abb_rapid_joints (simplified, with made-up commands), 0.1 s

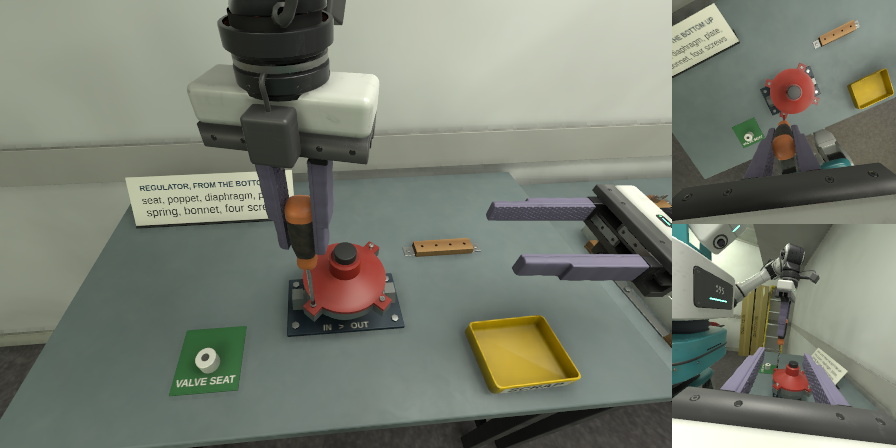R joints 5 66 -5 105 155 -74 96, 374 -201 240, 0 100 0, 100 0 0, 70. L joints 134 18 -109 103 -50 79 63, 365 35 247, 0 -1 -100, -20 -98 1, 29. Torso joints 369. Base. Head 0 46. Camera 150 0 490, 70 0 -72, 0 -100 0
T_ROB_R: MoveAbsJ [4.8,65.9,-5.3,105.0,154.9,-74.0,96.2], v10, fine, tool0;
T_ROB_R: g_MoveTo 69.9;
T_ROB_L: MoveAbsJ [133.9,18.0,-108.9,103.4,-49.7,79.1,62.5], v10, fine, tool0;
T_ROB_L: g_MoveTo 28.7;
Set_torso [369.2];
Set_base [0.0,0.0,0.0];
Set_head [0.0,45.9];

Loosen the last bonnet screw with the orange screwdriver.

T_ROB_R: MoveAbsJ [4.9,65.9,-5.4,105.1,154.9,-73.9,96.3], v10, fine, tool0;
T_ROB_L: MoveAbsJ [138.8,15.6,-114.7,103.1,-44.6,75.5,88.3], v300, fine, tool0;
T_ROB_L: g_MoveTo 0.1;
Set_head [-0.2,45.8];
